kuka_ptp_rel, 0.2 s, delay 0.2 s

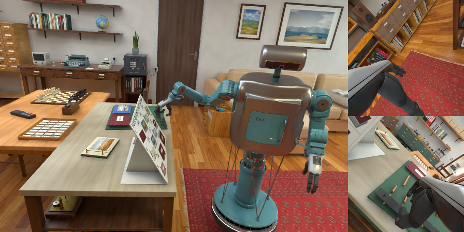R joints -43 15 91 126 54 -82 20, 81 -632 857, 0 0 -100, 39 -92 0, 20, tips 17 23 106, 17 71 107, 6 43 74. L joints 6 11 -13 144 1 -108 17, 368 195 760, -17 0 -99, -99 0 17, 96, tips 15 12 123, 21 -106 124, 4 -106 125. Torso joints 199. Base. Camera 1389 -225 1388, -91 -23 -36, -27 96 6

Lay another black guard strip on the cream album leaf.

R: PTP_REL {A1 1.27, A2 -1.06, A3 -2.60, A4 0.32, A5 -2.63, A6 1.20, A7 0.53}
L: PTP_REL {A1 0.04, A2 -0.02, A3 -0.05, A4 -0.02, A5 -0.05, A6 -0.03, A7 0.01}
SET_base({forward -0.1, left 0.4, turn_left 0.01})
